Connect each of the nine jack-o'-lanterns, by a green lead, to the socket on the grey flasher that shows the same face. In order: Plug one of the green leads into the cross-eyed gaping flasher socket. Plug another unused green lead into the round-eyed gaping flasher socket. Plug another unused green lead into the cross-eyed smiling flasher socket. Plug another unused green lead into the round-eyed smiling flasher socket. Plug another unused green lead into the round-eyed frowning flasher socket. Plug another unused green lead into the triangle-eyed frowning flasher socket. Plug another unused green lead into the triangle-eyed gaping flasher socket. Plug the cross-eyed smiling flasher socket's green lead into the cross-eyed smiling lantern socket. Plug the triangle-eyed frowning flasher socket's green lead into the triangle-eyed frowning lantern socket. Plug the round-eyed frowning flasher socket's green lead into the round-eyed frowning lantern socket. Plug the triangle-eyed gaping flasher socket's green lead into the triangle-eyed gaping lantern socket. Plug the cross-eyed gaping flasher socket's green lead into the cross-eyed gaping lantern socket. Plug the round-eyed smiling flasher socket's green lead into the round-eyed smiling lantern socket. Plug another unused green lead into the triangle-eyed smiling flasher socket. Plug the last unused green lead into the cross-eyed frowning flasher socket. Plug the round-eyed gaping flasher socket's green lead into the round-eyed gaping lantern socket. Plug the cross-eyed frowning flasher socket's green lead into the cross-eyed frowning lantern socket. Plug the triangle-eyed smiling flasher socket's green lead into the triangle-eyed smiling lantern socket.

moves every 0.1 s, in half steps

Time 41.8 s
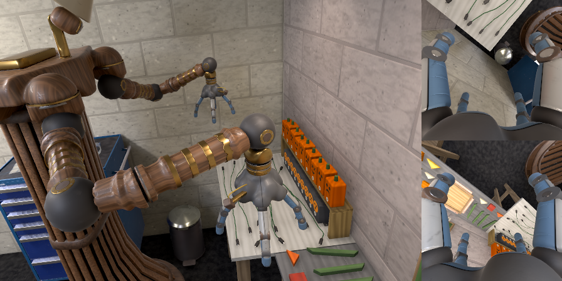C526 R517640405500600500504500600195t500390679i609500679m500609679r391500679e418585374 L491656661500600500496500400195t500610679i610500679m500390679r390500679e401626696

R498498501 L497498499t500499500i499500500m500501500r501500500
R493492505501502497500t500506500i494500500m500494500r506500500 L497498499500500496500t500494500i494500500m500506500r506500500
R488484513503506497500t500512500i489500500m500489500r511500500 L497498499501500491500t500488500i488500500m500512500r512500500
R480474521505508496500t500511500i489500500m500489500r511500500 L502500499499502486500t500489500i488500500m500512500r512500500
R475468525506510493500t500509500i489500500m500489500r511500500 L514504497499502481500t500491500i489500500m500511500r511500500
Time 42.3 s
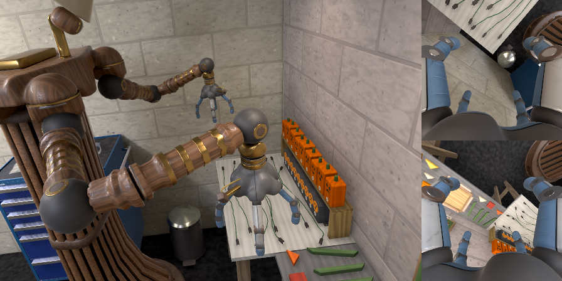C526 R515636408503600502509498600176t500402679i598500679m500598679r402500679e416585373 L492656661508600500495500400175t500598679i597500679m500403679r403500679e398628696

R474466527507512491500t500506500i489500500m500489500r511500500 L522506491499502477500t500494500i489500500m500511500r511500500
R476464531507512491500t500505500i489500500m500489500r511500500 L529508486499504470500t500495500i489500500m500511500r511500500
R475466529508512493500t500505500i489500500m500489500r511500500e482494492 L532508483497506467500t500495500i489500500m500511500r511500500e485524489
R475466529508512493500t500507500i489500500m500489500r511500500 L529506482497506465500t500493500i489500500m500511500r511500500e465554477
R475464529507512491500t500508500i489500500m500489500r511500500 L524506480496508463500t500492500i489500500m500511500r511500500
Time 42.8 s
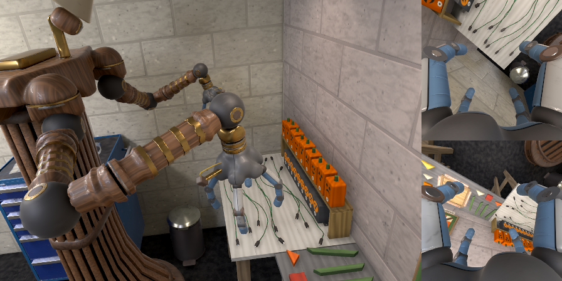C526 R509626417512599507520490597149t500412679i581500679m500581679r419500679e409584370 L502658656536593497491500400149t500588679i581500679m500419679r419500679e390638692

R475464529507512491500t500508500i489500500m500489500r511500500 L520508475496510463500t500491500i488500500m500512500r512500500
R475466529506512493500t500508500i489500500m500489500r511500500 L514510471496510463500t500491500i488500500m500512500r512500500
R475466529505512491500t500509500i489500500m500489500r511500500 L507510465495512465500t500491500i488500500m500512500r512500500
R476466531507512491500t500509500i488500500m500488500r512500500 L500510461495514465500t500491500i488500500m500512500r512500500
R475464529507512491500t500509500i488500500m500488500r512500500 L493512455495514465500t500491500i488500500m500512500r512500500
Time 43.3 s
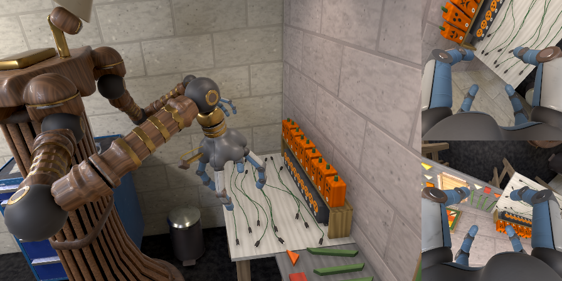C526 R503617426522597510531483593119t500426679i564500679m500564679r436500679e403584368 L506660647564576487479501402117t500573679i563500679m500437679r437500679e375657680

R475464529505512491500t500509500i488500500m500488500r512500500 L486514448496514467500t500490500i488500500m500512500r512500500
R475466529505512491500t500511500i487500500m500487500r513500500 L479518442496516467500t500488500i488500500m500512500r512500500
R476468531504512490500t500512500i487500500m500487500r513500500e488488496 L477522436496516467500t500488500i487500500m500513500r513500500e416546430
R475468529504512490500t500512500i487500500m500487500r513500500 L474524429497516471500t500488500i487500500m500513500r513500500e408502474
R475466529505512491500t500513500i487500500m500487500r513500500 L468530425498516473500t500487500i487500500m500513500r513500500e410484491
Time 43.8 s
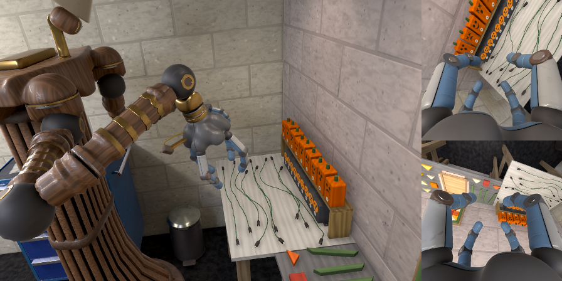C526 R497607433533594511540476588083t500443679i546500679m500546679r454500679e398581367 L501665628581553475466507406080t500556679i545500679m500455679r455500679e353671662

R476466531503512492500t500513499i487500499m500487499r513500499 L467538416500516474500t500487500i487500500m500513500r513500500e421496474
R478466530503510490500t500513499i487500499m500487499r513500499 L473546412504514477500t500487500i487500500m500513500r513500500e438510458
R480466530503510490500t500513500i487500500m500487500r513500500 L483548410508510482500t500487500i488500500m500512500r512500500e460516454
R480472525503510492500t500512500i495500500m500495500r505500500 L490550409513506484500t500487499i493500499m500507499r507500499e477522449
R484478519502508495500t500512500i495500500m500495500r505500500 L498550408516504485500t500487499i496500499m500504499r504500499
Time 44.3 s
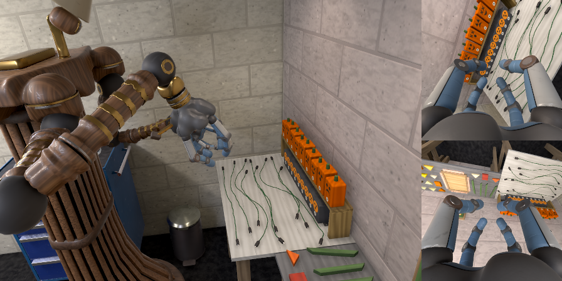C526 R492599441541591509547470583047t500463679i530500679m500530679r470500679e396577366 L497678603588538471461523411043t500535679i529500679m500471679r471500679e337674650

R488486513501504497500t500506500i498500499m500498499r502500499 L506550407517500489500t500496498i492500497m500508497r508500497
R494494507501500497500t500503498i490500496m500490496r510500496 L514544406520496492500t500499500i499500500m500501500r501500500
Rt500501500i499500500m500499500r501500500 L519536408521492494500t500497501e526546410
R498498501t500501500i499500500m500499500r501500500 L521528412522488496500t500493498i493500496m500507496r507500496e533542411
Rt500508497i492500496m500492496r508500496 L522518414522484496500t500499501i501500501m500499501r499500501e540538413
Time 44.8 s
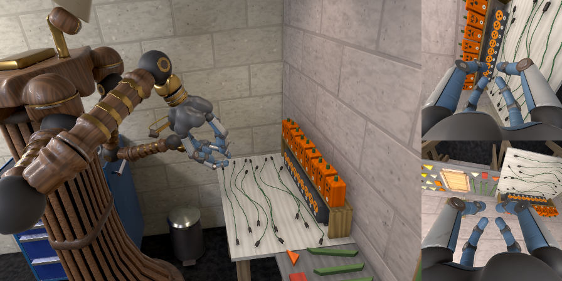C526 R491598442543590509547469582037t500469678i526500678m500526678r474500678e396576366 L502688577592535486470543415030t500527678i523500677m500477677r477500677e341686625

Rt500516492i479500488m500479488r521500488 L520506421522480496500t500498499i498500499m500502499r502500499e548532421
Rt500502501i503500502m500503502r497500502 L516494427521478498500t500501501i505500502m500495502r495500502
Rt500499501i500500501m500500501r500500501 L512480428519476499500i503500501m500497501
Rt500491505i514500507m500514507r486500507 L505470427519472499500
Rt500497502 L496456431517468500500
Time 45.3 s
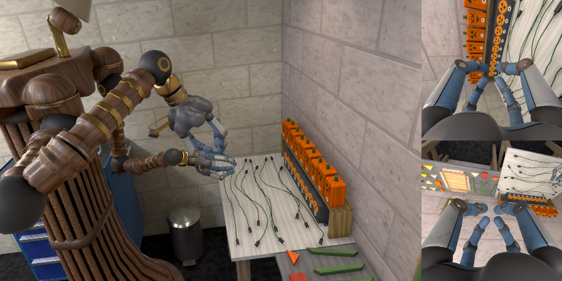C526 R491598442543590509547469582030t500473678i522500677m500522677r478500677e396576366 L506684557593533514491559420034t500527678i526500678m500474678r473500678e357694606

L487446434514466499500
L474440441511466500500
L466438447506468500500
L463444457504470500500
L463452467503474501500
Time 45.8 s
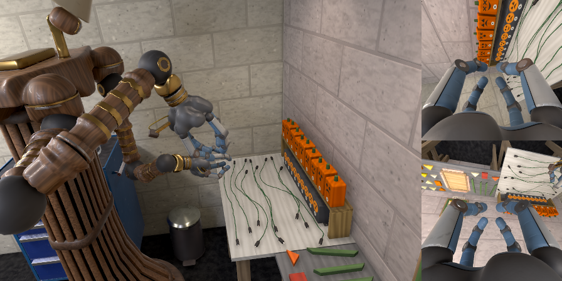C526 R491598442543590509547469582035t500472679i527500678m500527678r473500678e396576366 L498668542585530543515566426034t500527678i527500678m500473678r473500678e381695587

L469462476501480502500
L476472484501486502500
L486484493501490502500
L494494500
hold
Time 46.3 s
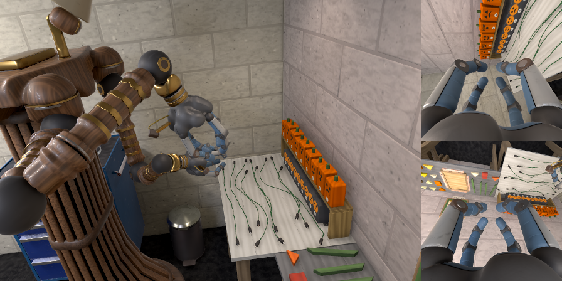C526 R491598442543590509547469582035t500472679i527500678m500527678r473500678e396576366 L494663539580530552521566428034t500527678i527500678m500473678r473500678e389694579

hold
hold
hold
hold
R495496504 L497498503
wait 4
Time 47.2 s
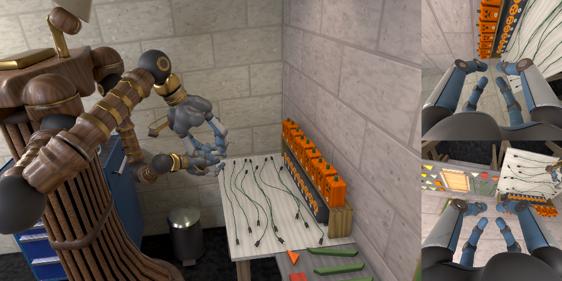C526 R491598442543590509547469582035t500472679i527500678m500527678r473500678e396575366 L494663539580531552521566428034t500527678i527500678m500473678r473500678e389694579

R497498503 L500498500498502501500
L503494497
L504490494499504503500
L506488489499506503500
L509486486499508503500
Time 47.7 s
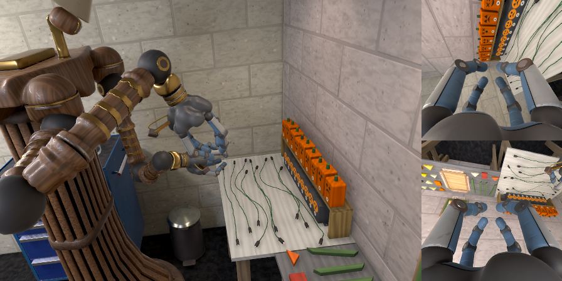C526 R491598442543590509547469582035t500472679i527500678m500527678r473500678e396575366 L495661537581533548517566427034t500527678i527500678m500473678r473500678e390693578

L510484483499508503500
L512480480499510503500e526494490
L514476477500512504500e532492489
L518472475500514504500e534490488
L519470471501516504500e534490488
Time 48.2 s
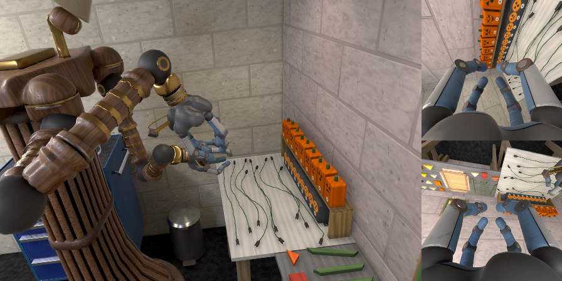C526 R491598442543590509547469582035t500472679i527500678m500527678r473500678e396575366 L500655529585536539506566425034t500527678i527500678m500473678r473500678e397691575

L519466473501516502500e539490489
L520462470501518502500e542488492
L520460470503520503500e545486495
L520456470507522501500e549484498
L520454470509522501500e552484501
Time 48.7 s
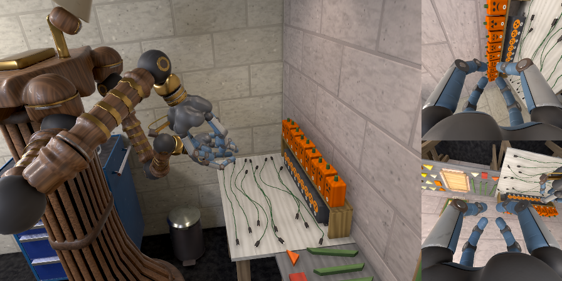C526 R491598442543590509547469582035t500472679i527500678m500527678r473500678e396575366 L507644520590536525492570429034t500527678i527500678m500473678r473500678e409688573

L520454470509524501500e553482504
L519454471510524498500e555480508
L517454474512526497500e557478514
L516456476516526498500e559476517
L513458480518526497500e558474522
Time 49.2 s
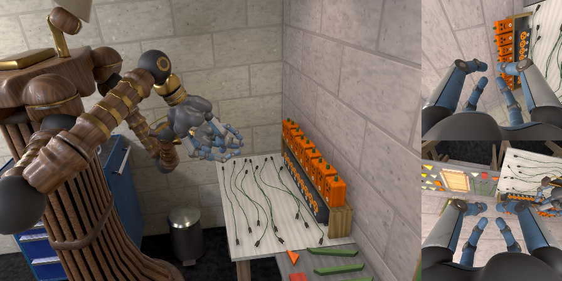C526 R491598442543590509547469582035t500472679i527500678m500527678r473500678e396575366 L513632511594533508477579443034t500527678i527500678m500473678r473500678e424682576

L512462480521526498500e558472526
L510468483523526497500e556472533
L508474488525526497500e554472539
L505480491527526498500e554470543
L504486494529524497500e551468546
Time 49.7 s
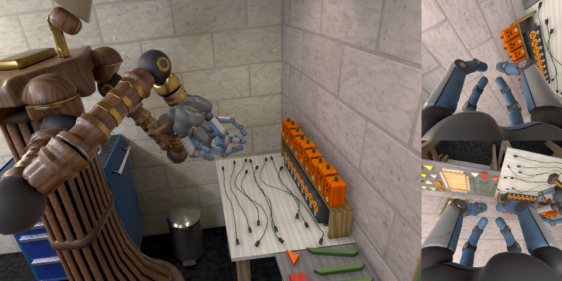C526 R491598442543590509547469582035t500472679i527500678m500527678r473500678e395575366 L515625506595530492469590470034t500527678i527500678m500473678r473500678e439675586

L504496499532524498500e547468552
L501504504532524500500e544466556
L501510508532522500500e540466557
L501518513532520500500e536466559
L498524516533520502500e533466560
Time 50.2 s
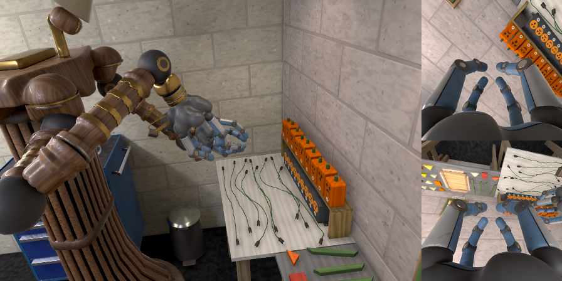C526 R491598442543590509547469582035t500472679i527500678m500527678r473500678e395576366 L516628506593533483468594507034t500527678i527500678m500473678r473500678e450666602

L498530522536520503500e528466560
L498536527535518506500e524466559
L495540530533516506500e519468557
L494542535533514506500e514468557
L494544539531514507500e512470556
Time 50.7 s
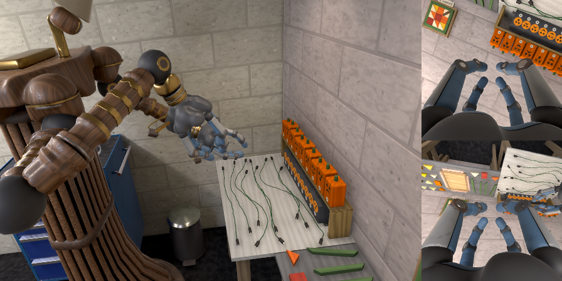C526 R491597442543590509547469582035t500472679i527500678m500527678r473500678e395576366 L516640514588543481468585542034t500527678i527500678m500473678r473500678e456657619

L492544540529512508500e508470553
L493546542527510509500e506472547
L493544542525510509500e503474544
L490540540523508510500e501478540
L490536539521508509500e501478536
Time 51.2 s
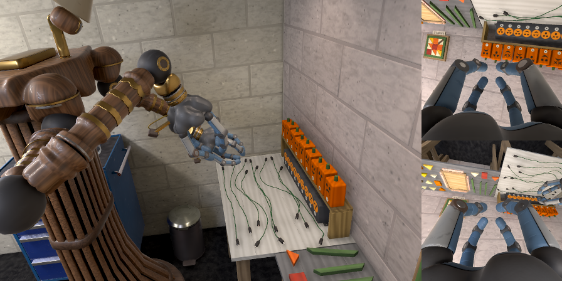C526 R491597442543590509547469582035t500472679i527500678m500527678r473500678e395576366 L514653525583553484468569565034t500527678i527500678m500473678r473500678e456650633

L491534536520506507500e502480532
L492530533516506509500e500484526
L492524529514504507500e499486524
L493518525510504504500e497490519
L493514520508502503500e499492513
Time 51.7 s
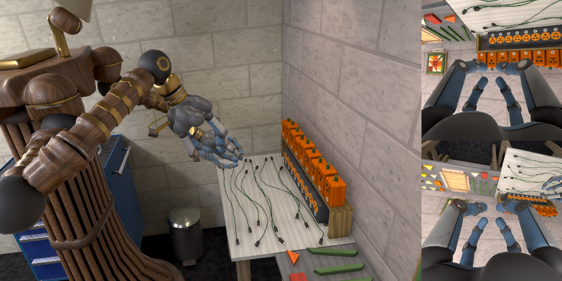C526 R491598442543590509547469582035t500472679i527500678m500527678r473500678e395576366 L512660533580559488468558575034t500527678i527500678m500473678r473500678e455646641

L495510515506500504500
L497504508
hold
hold
B502500501
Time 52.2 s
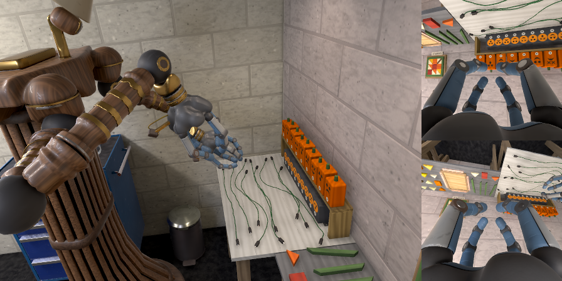C526 R491598442543590509547469582035t500472679i527500678m500527678r473500678e395576366 L511662534579561489467556576034t500527678i527500678m500473678r473500678e456645642

B508502503
B517505506
B526509509
B534511512
B540512515
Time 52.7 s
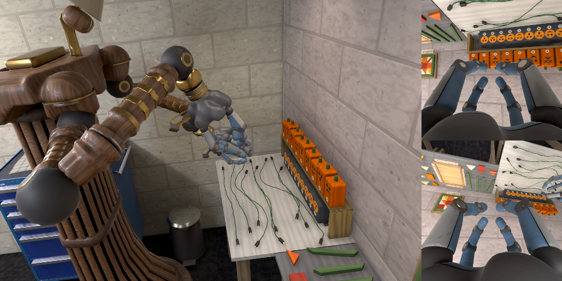C526 R507598451543590511545469584035t500472679i527500678m500527678r473500678e412576371 L525662543579561492465556575034t500527678i527500678m500473678r473500678e463645648

B542513516
B541513515
B538512514
B533511512
B526508510
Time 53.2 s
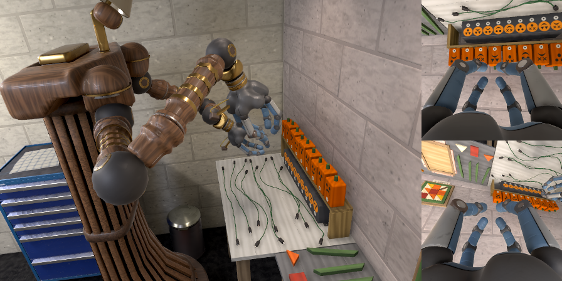C526 R533598465542590513540469586035t500472679i527500678m500527678r473500678e442576380 L546662558579561496461556573034t500527678i527500678m500473678r473500678e479645660

B517505507
hold
hold
hold
hold
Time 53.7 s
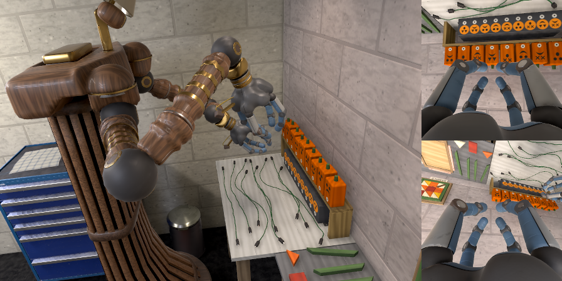C526 R535597467542590513539469587035t500472679i527500678m500527678r473500678e448576382 L547661560580560497460556573034t500527678i527500678m500473678r473500678e482645663

hold
hold
hold
hold
hold
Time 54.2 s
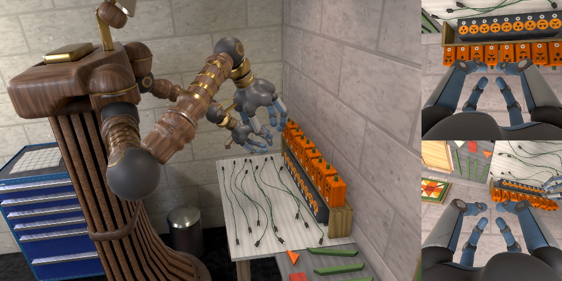C526 R536598467542590513539469587035t500472679i527500678m500527678r473500678e449576383 L548662561579561497460556572034t500527678i527500678m500473678r473500678e482645663

hold
hold
R500504504 L499506503
R500514504e505516502 L500516504e500516500
R497526503e505530502 L499526503e502530499
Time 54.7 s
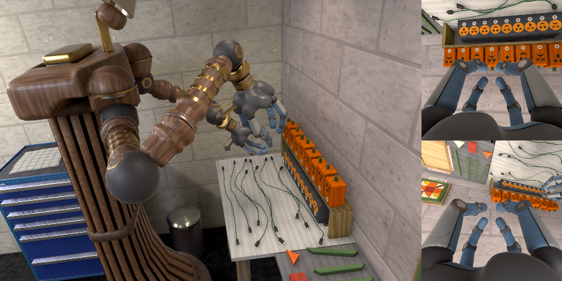C526 R536600467542590513539469587035t500472679i527500678m500527678r473500678e448577382 L548664561579561497460556573034t500527678i527500678m500473678r473500678e482647663

R496536501e504540500 L497536503e502538499
R496544501e503546501 L496544501e498542501
R496548501e503548501 L496548501e496544500
R497542503e504544500 L499542503e497540499
R497536503e505540502 L499538503e500538500
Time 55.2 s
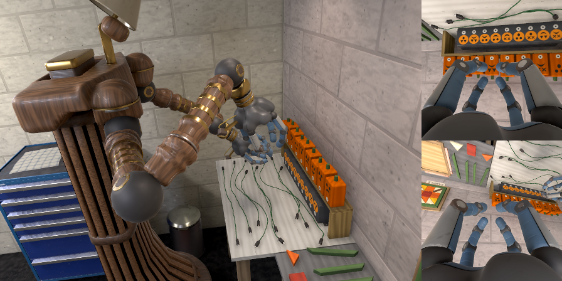C526 R536613467542590513539469587035t500472679i527500678m500527678r473500678e448589382 L548677560579561497460556573034t500527678i527500678m500473678r473500678e481658663

R497532503e505538502 L497534503e502538499
R497534503e505538502 L497534503e502540499
R497540503e504542500 L498540501e500542500
R498540501e504542500 L498540501e502540499
R498536501e504540500 L496536501e502540499
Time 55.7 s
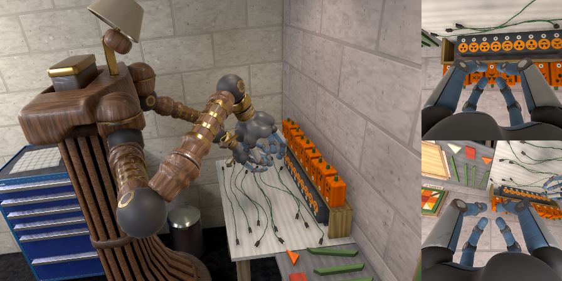C526 R536624467542590513539469587035t500472679i527500678m500527678r473500678e448600382 L548688561579561497460556573034t500527678i527500678m500473678r473500678e481670663

R496538501e504542500 L497538503e500540500
R497538503e505542502 L499538503e500540500
R497536503e505540502 L499538503e502540499
R497538503e504542500 L496540501e502542499
R496540501e503544501 L496542501e502542499
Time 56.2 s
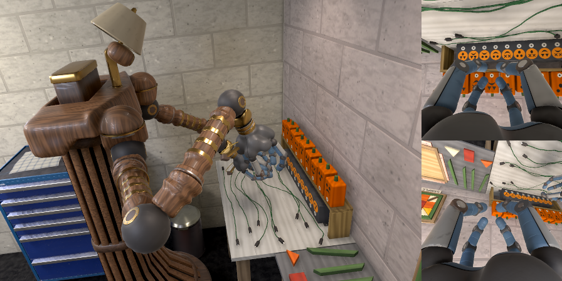C526 R536635467542590513539469587035t500472679i527500678m500527678r473500678e448612382 L548699561579561497460556573034t500527678i527500678m500473678r473500678e481681663

R496534501e505540502 L498534501e504540499
R497524503e505530502 L499524503e506532498
R499512503 L497512503e504518499
hold
hold
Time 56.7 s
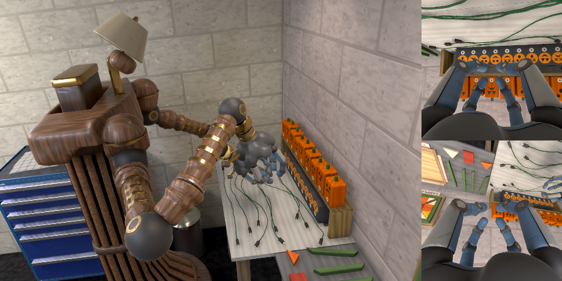C526 R536640467542590513539469587035t500472679i527500678m500527678r473500678e449618383 L548704561579561497460556573034t500527678i527500678m500473678r473500678e482688663

L498500501
hold
hold
L502502488500502500500
L509504475500504500500
L516508459500506500500
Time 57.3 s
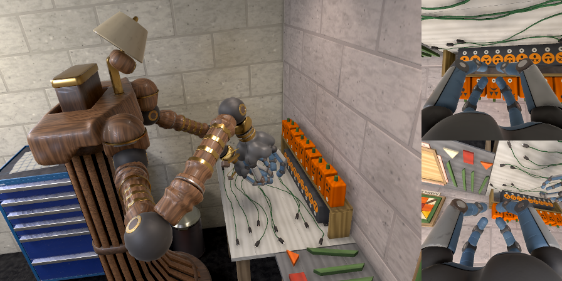C526 R536640467542590513539469587035t500472679i527500678m500527678r473500678e449618382 L549704558579561496461556573034t500527678i527500678m500473678r473500678e483688661

L522510446500508500500
L526512431500512500500e530492458
L531512421497514499500e533488454
L533514416497516499500
L534516413500516500500t500498500i498500500m500502500r502500500
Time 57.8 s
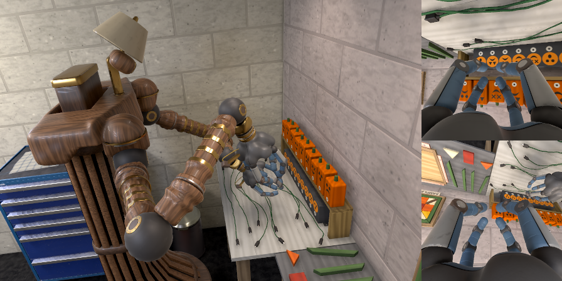C526 R536640467542590513539469587035t500472679i527500678m500527678r473500678e449618383 L558708537578561487469556577034t500527678i527500678m500473678r473500678e492686648

L536514412500516500500t500496500i496500500m500504500r504500500e531488442
L535514411497516499500e529486443
L535514411497516499500t500496500i496500500m500505500r504500500e526486442
L536514412500516500500t500496500i496500500m500504500r504500500e526486440
L536516412500516500500t500496500i496500500m500505500r504500500e523484439
